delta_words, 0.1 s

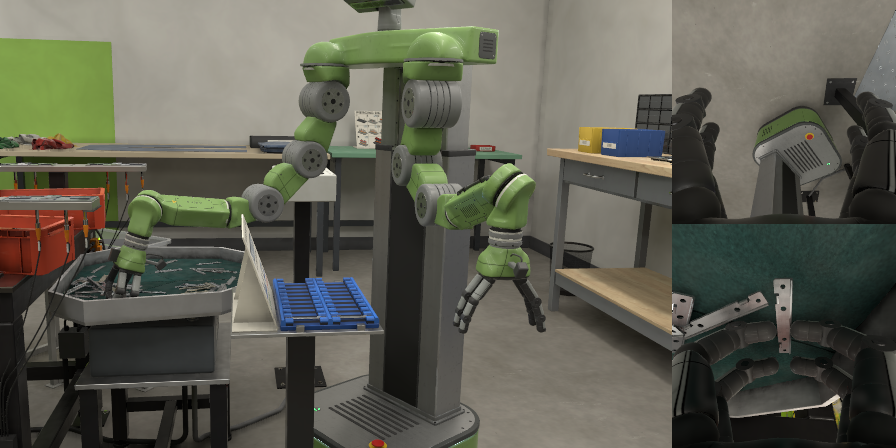R -540 509 1563, -29 94 -18, 52 0 -85, 10, tips 18 -13 130, 18 13 130, -18 13 131, -18 -13 131. L 315 400 1163, 0 100 0, -99 0 -10, 126, tips 18 74 147, 18 -74 147, -18 -74 147, -18 74 147. Base. Camera 514, 0 18 98, 100 -2 0

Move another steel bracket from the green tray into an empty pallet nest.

R right 1 down 2 away 1 tipaway 0 close 7t500503500i500495500m500495500r500505500 L right 0 B500500500
